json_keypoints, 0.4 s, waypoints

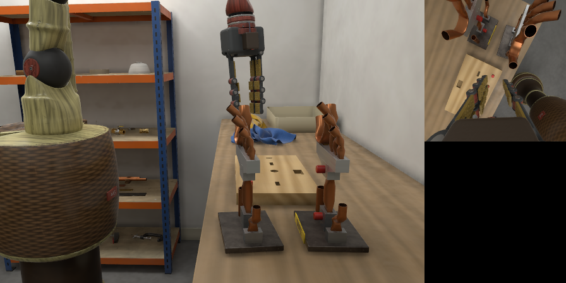R 618 -95 245, 8 -4 -100, -82 -58 -4, 38. Camera 691 -920 345, -18 96 -22, 98 18 -2
{"arm": {"points": [608.8, -90.0, 364.5, 641.8, -78.5, 246.1, 594.5, -111.9, 243.8]}}

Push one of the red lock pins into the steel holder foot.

{"arm": {"points": [594.5, 1.9, 280.0, 628.6, 17.9, 162.5, 596.8, -30.5, 160.9]}}
